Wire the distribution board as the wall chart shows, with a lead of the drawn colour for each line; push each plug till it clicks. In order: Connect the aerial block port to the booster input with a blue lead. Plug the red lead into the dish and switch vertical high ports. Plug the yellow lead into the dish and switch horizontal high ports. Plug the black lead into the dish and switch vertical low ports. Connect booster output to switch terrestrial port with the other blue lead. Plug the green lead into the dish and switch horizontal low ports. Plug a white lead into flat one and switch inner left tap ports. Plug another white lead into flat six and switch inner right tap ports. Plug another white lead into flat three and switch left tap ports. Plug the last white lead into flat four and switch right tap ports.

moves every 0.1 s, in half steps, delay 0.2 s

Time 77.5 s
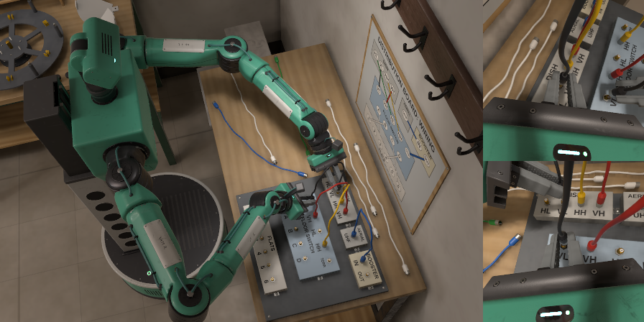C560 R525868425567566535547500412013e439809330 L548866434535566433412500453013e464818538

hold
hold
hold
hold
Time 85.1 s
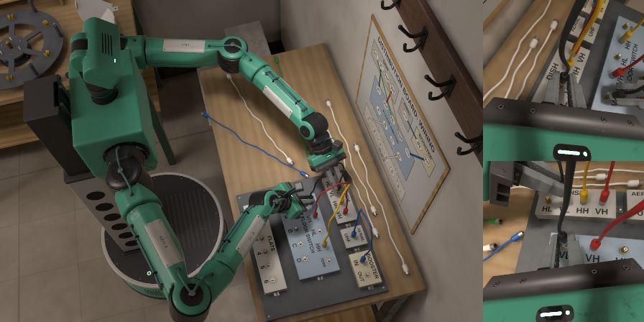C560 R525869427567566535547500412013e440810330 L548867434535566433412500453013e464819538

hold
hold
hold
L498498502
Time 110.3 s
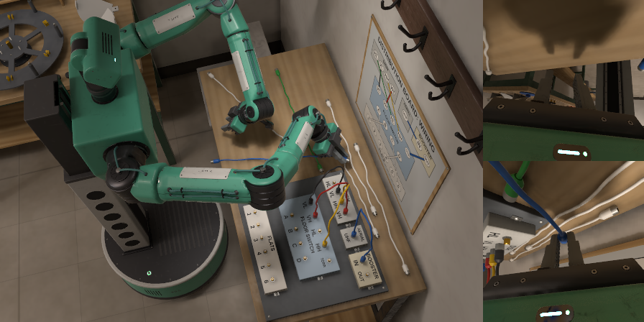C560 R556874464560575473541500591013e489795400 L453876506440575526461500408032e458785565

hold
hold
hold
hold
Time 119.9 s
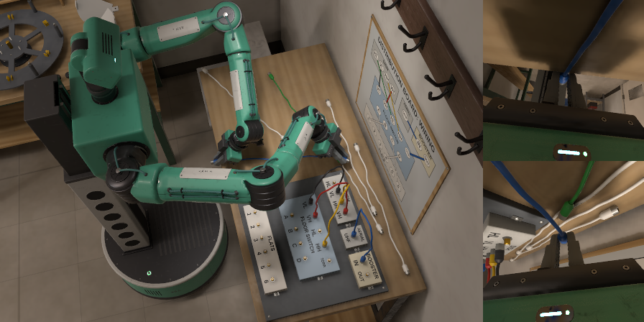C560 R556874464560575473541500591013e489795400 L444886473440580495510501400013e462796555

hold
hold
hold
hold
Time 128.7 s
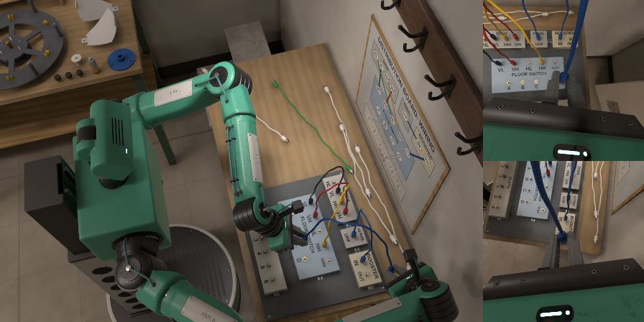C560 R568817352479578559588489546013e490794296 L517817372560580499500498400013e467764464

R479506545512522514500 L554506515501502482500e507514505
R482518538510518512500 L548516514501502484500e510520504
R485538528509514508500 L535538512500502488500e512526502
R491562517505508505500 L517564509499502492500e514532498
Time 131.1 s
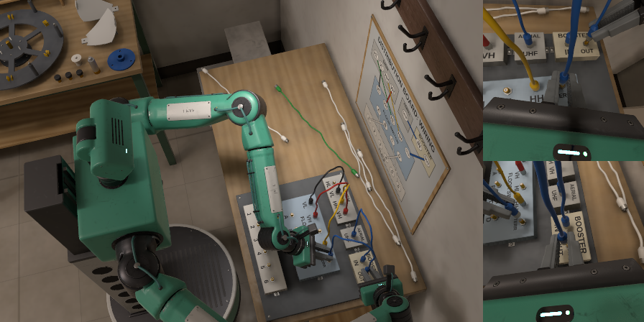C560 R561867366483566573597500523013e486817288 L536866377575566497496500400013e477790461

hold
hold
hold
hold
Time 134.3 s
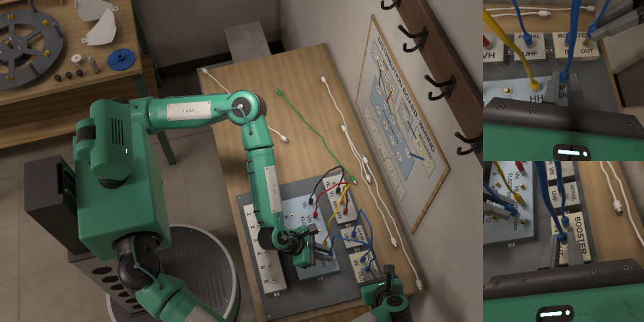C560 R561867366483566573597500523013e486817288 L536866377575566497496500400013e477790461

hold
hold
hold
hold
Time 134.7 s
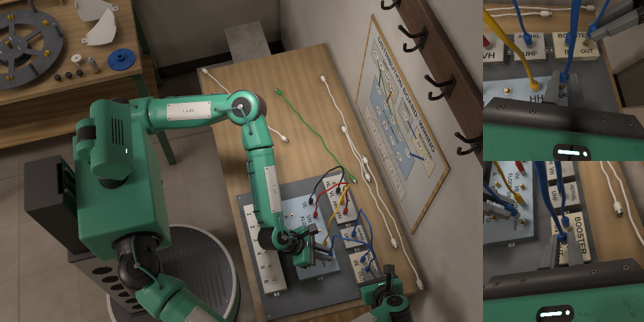C560 R561867366483566573597500523013e486817288 L536866377575566497496500400013e477790461

hold
hold
hold
hold
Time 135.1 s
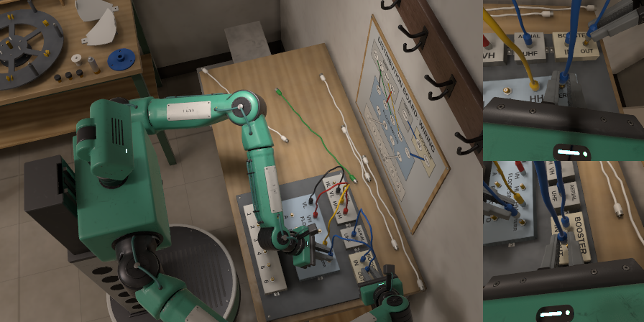C560 R561867366483566573597500523013e486817288 L536866377575566497496500400013e477790461

hold
hold
hold
hold
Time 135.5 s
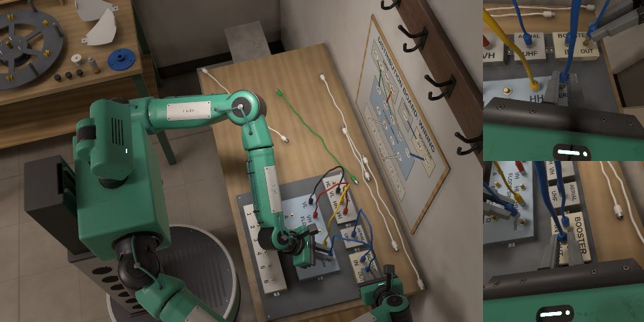C560 R561867366483566573597500523013e486817288 L536866377575566497496500400013e477790461

hold
hold
hold
hold
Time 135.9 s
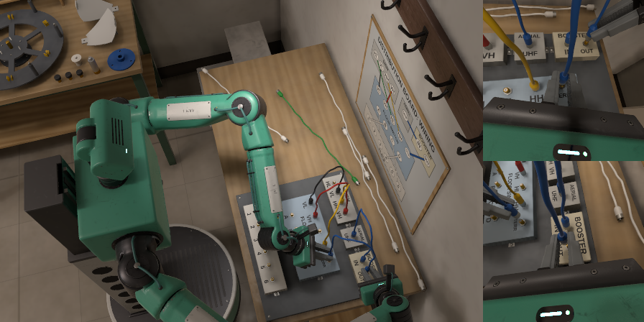C560 R561867366483566573597500523013e486817288 L536866377575566497496500400013e477790461

hold
hold
hold
hold
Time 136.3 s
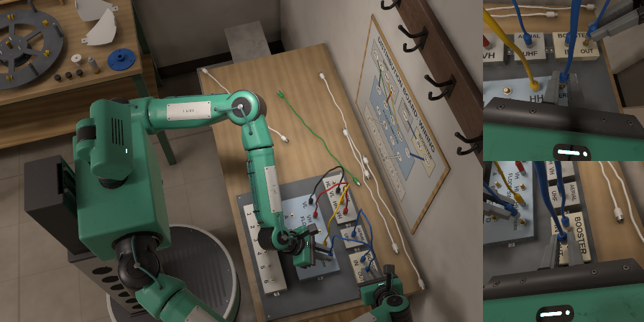C560 R561867366483566573597500523013e486817288 L536866377575566497496500400013e477790461

hold
hold
hold
hold
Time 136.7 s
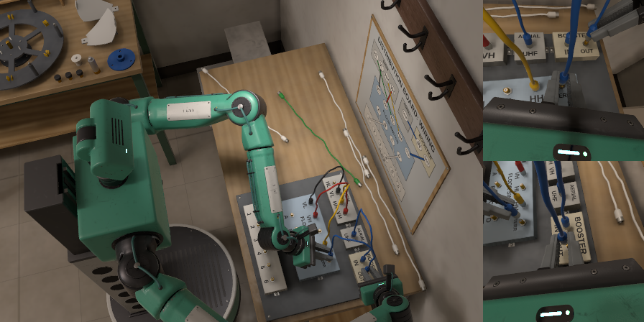C560 R561867366483566573597500523013e486817288 L536866377575566497496500400013e477790461

hold
hold
hold
hold
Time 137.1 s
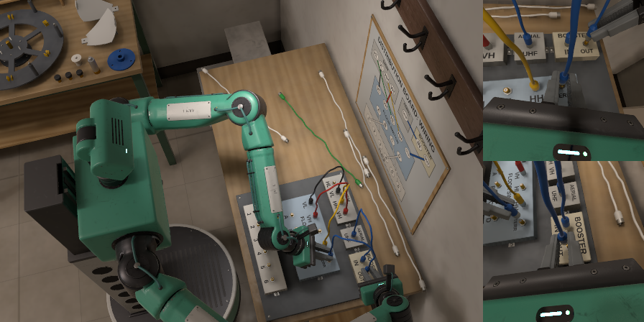C560 R561867366483566573597500523013e486817288 L536866377575566497496500400013e477790461

hold
hold
hold
hold
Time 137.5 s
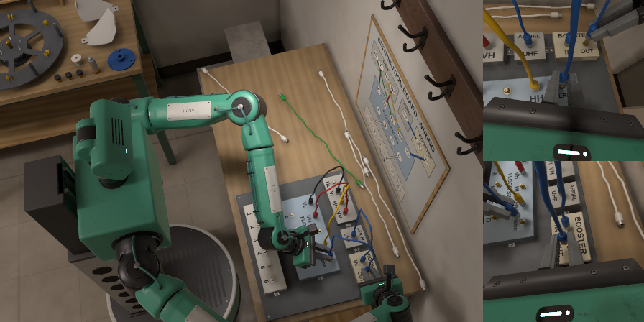C560 R561867366483566573597500523013e486817288 L536866377575566497496500400013e477790461

hold
hold
hold
hold
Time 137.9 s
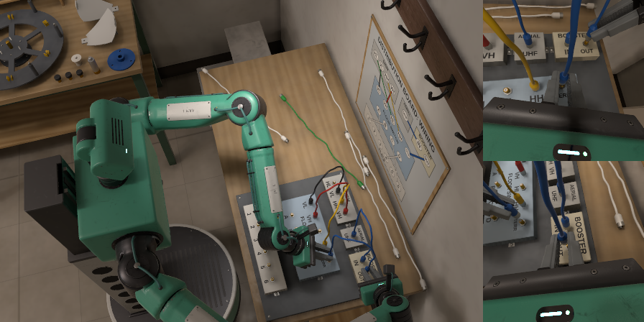C560 R561867366483566573597500523013e486817288 L536866377575566497496500400013e477790461

hold
hold
hold
hold
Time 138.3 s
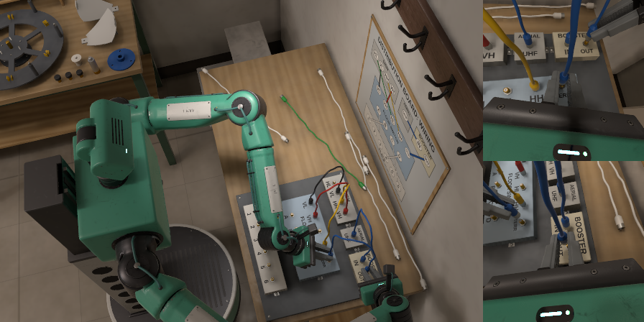C560 R561867366483566573597500523013e486817288 L536866377575566497496500400013e477790461

hold
hold
hold
hold
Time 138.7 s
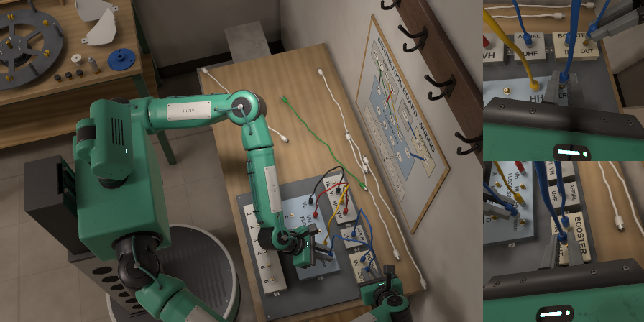C560 R561867366483566573597500523013e486817288 L536866377575566497496500400013e477790461

hold
hold
hold
hold
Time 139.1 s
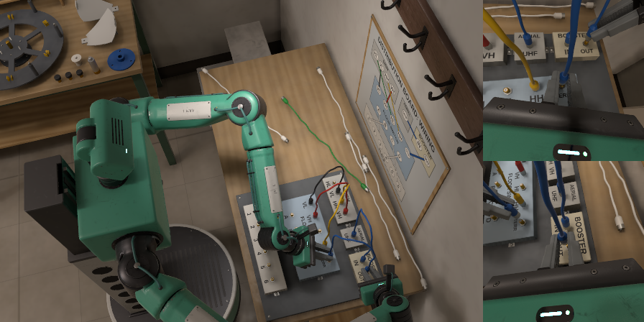C560 R561867366483566573597500523013e486817288 L536866377575566497496500400013e477790461

hold
hold
hold
hold
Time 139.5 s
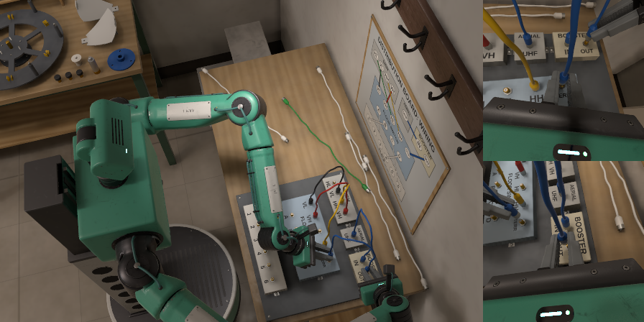C560 R561867366483566573597500523013e486817288 L536866377575566497496500400013e477790461

hold
hold
hold
hold
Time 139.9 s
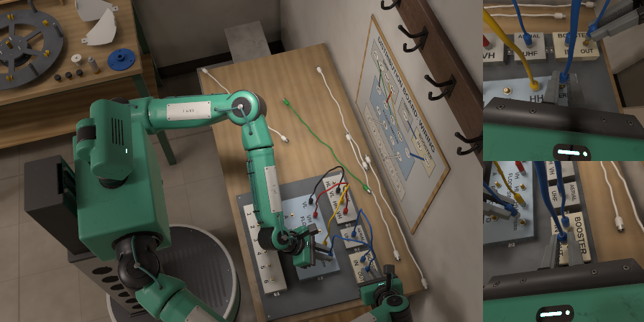C560 R561867366483566573597500523013e486817288 L536866377575566497496500400013e477790461

hold
R498498500
R500500498 L498500500e502512500
R504502499 L496502499e506526503
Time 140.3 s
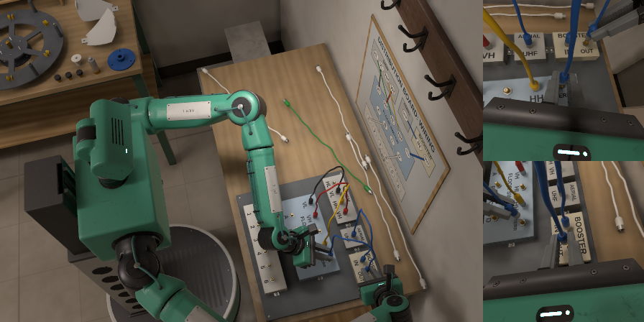C560 R561867366483566573597500523013e486817288 L536866377575566497496500400013e477790461

R504504499 L496504499e505526505
R504502499 L498504500e505528505
L498500500e503520505
Le501506496
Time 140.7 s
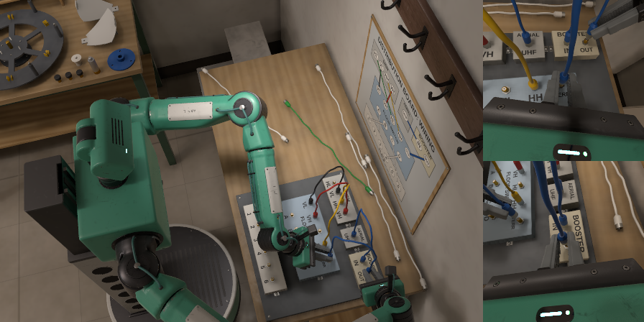C560 R563868366483566573597500523013e486817289 L536867377575566497496500400013e478793462

hold
hold
R498498502
hold
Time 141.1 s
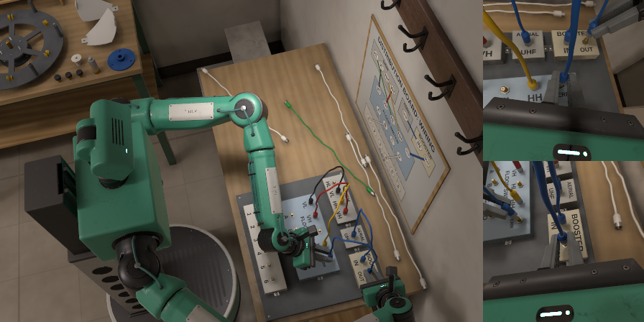C560 R563868366483566573597500523013e487817289 L536868377576566497496500400013e478795462

hold
hold
hold
hold
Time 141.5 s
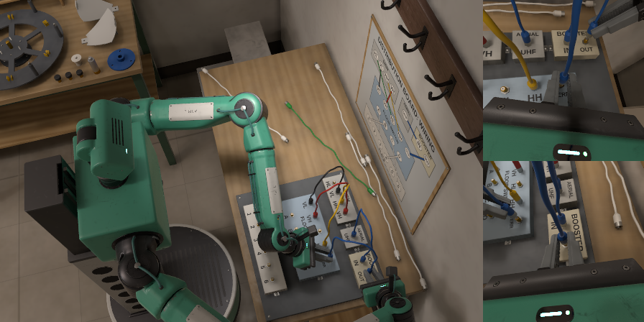C560 R563868366483566573597500523013e487817289 L536868377575566497496500400013e478795462

hold
hold
hold
hold
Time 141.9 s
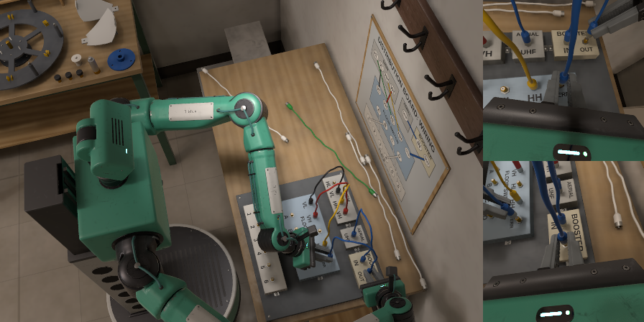C560 R563868366483566573597500523013e487817289 L536868377575566497496500400013e478795462

hold
hold
hold
hold
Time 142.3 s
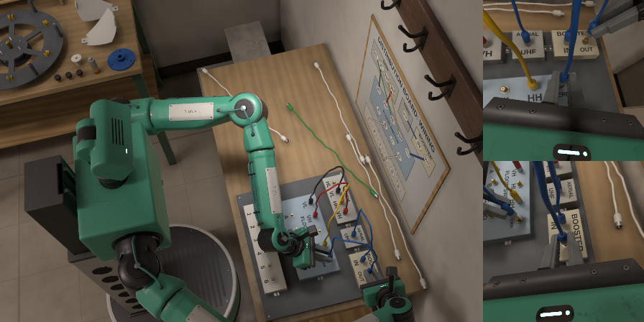C560 R563868366483566573597500523013e487817289 L536868377575566497496500400013e478795462

hold
hold
hold
hold
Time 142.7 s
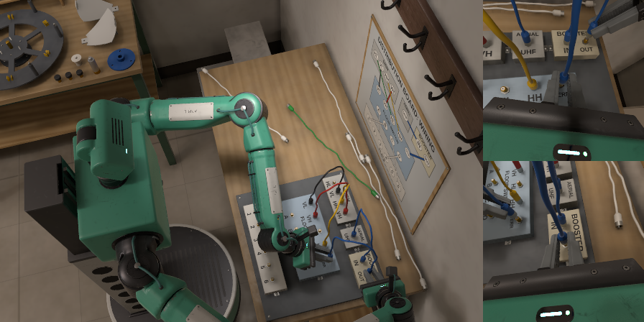C560 R563868366483566573597500523013e487817289 L536868377575566497496500400013e478795462

hold
hold
hold
hold
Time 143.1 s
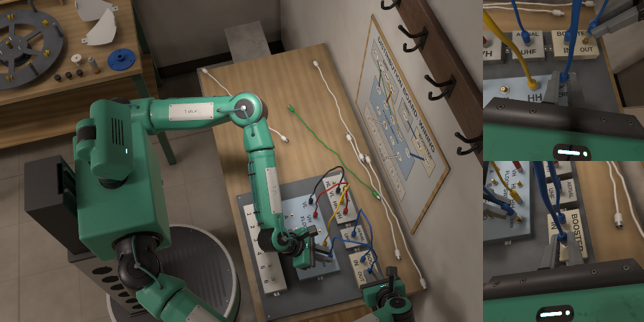C560 R563868366483566573597500523013e487817289 L536868377575566497496500400013e478795462

hold
hold
R496504501 L498504502
R496510501 L498510502
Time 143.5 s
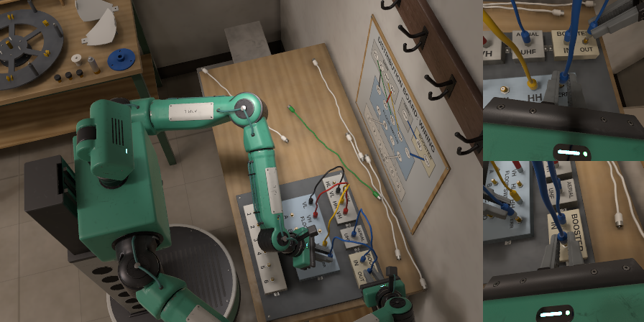C560 R563868366483566573597500523013e487817289 L536868377575566497496500400013e478795462

R498510502 L498512500
R498510502 L498510500
R498510502 L498510502
R498508502 L496510501
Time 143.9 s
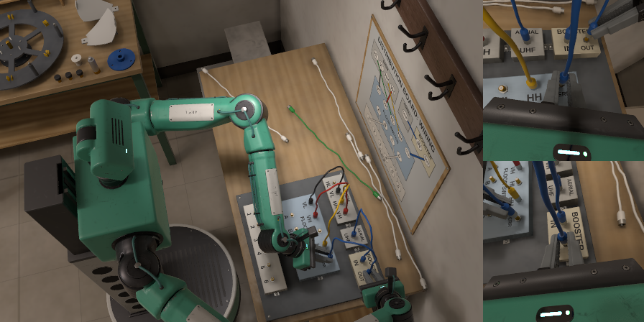C560 R563870366483566573597500523013e487818289 L536870377576566497496500400013e478797462

R498506502
hold
hold
hold
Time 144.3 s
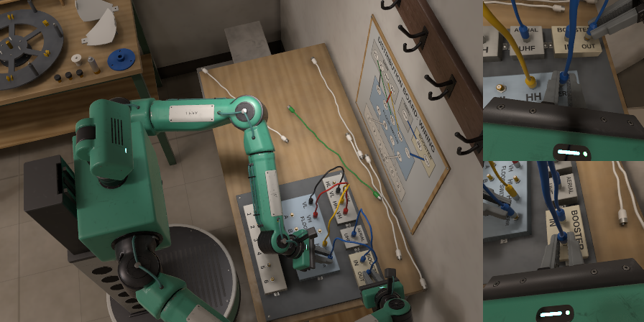C560 R563872366483565574597500523013e487819289 L536871377576565497497500400013e478798462

hold
hold
hold
hold
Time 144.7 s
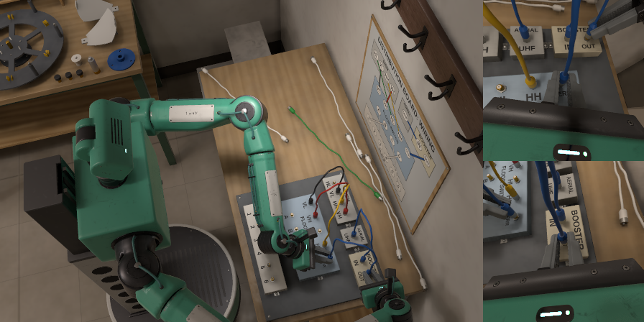C560 R563872366483565574597500523013e487820290 L536871377576565497497500400013e478798462

hold
L498510502
L498514502
R498508502 L498516502
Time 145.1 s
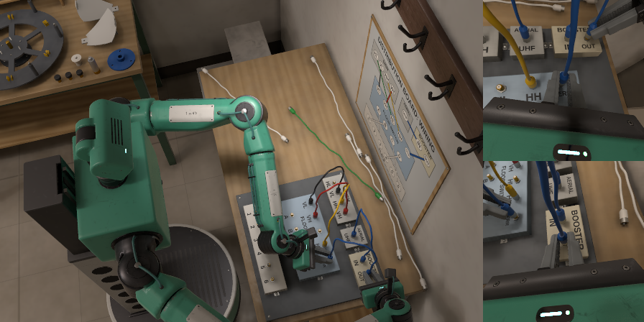C560 R563872366483565574597500523013e487820290 L536871377576565497497500400013e478798461

R498512502 L498522502
R498516502 L498524502
R498520502 L498526502e504532503
R498520500 L498522500e502524502
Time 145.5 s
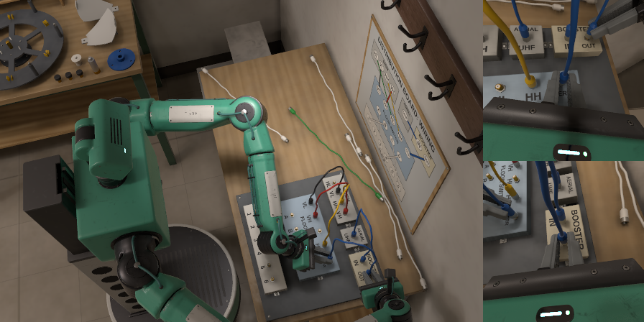C560 R563872366483565574597499522013e487820290 L536872377577564497497500400013e479799461

R498520500 L498520502e502520500
L498510500e501514506
L498502502e502516511
R498512502 L498500502e501510504
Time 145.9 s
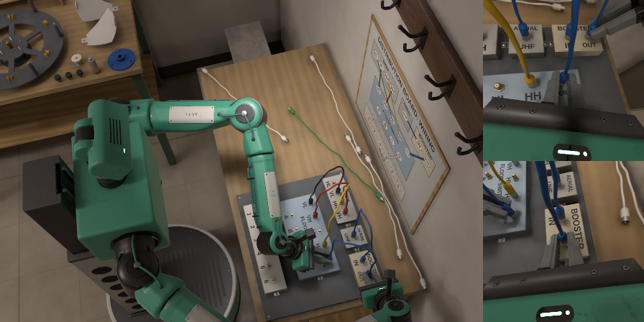C560 R563873366483565574597499523013e487821290 L536873377578563497497500400013e479802462

R498502502 Le500500500
R498500500
hold
hold
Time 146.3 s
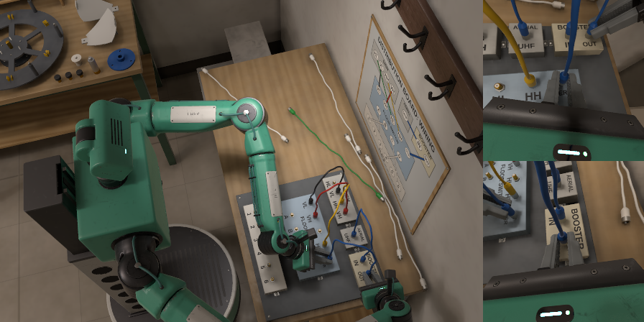C560 R563873366483565574597500523013e487821290 L536873377576565497496500400013e479803463

hold
hold
hold
hold
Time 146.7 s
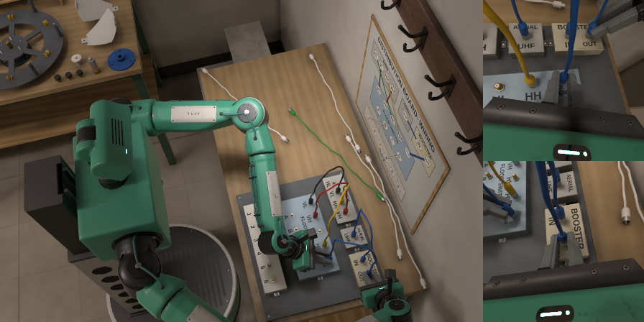C560 R563873366483565574597500523013e487821290 L536873377576565497496500400013e479803463

hold
hold
hold
hold
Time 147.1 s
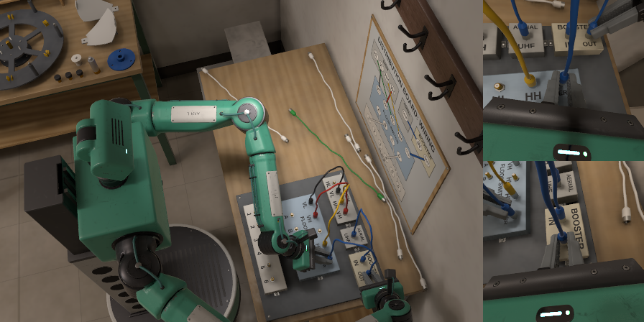C560 R563873366483565574597500523013e487821290 L536873377576565497496500400013e479803463

hold
hold
hold
hold
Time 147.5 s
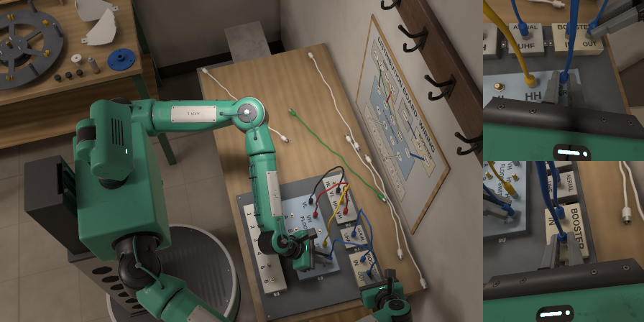C560 R563873366483565574597500523013e487821290 L536873377576565497496500400013e479803463

hold
hold
hold
hold
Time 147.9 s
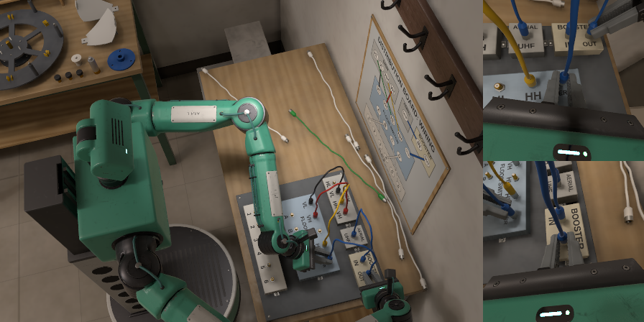C560 R563873366483565574597500523013e487821290 L536873377576565497496500400013e479803463

hold
hold
hold
hold
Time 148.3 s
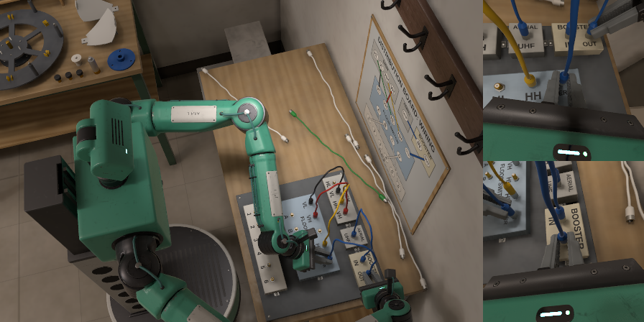C560 R563873366483565574597500523013e487821290 L536873377576565497496500400013e479803463

hold
hold
hold
hold
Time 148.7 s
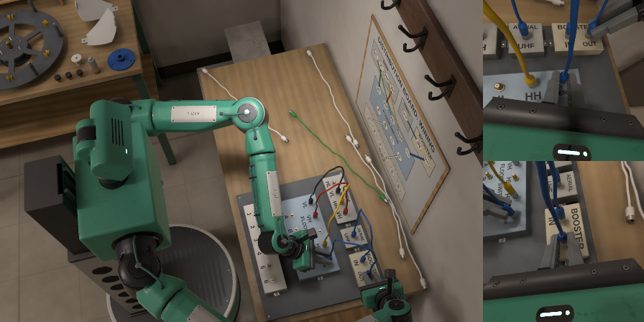C560 R563873366483565574597500523013e487821290 L536873377576565497496500400013e479803463

hold
hold
hold
hold
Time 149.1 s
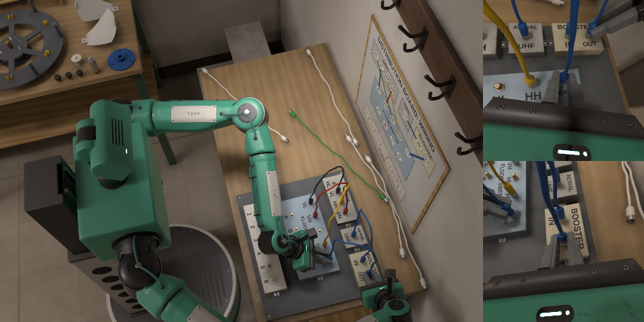C560 R563873366483565574597500523013e487821290 L536873377576565497496500400013e479803463

hold
hold
hold
hold
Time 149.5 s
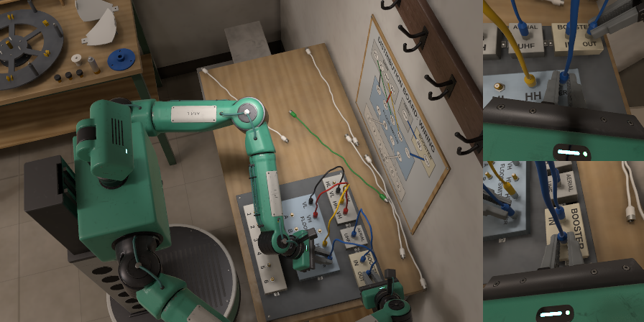C560 R563873366483565574597500523013e487821290 L536873377576565497496500400013e479803463

hold
hold
hold
hold
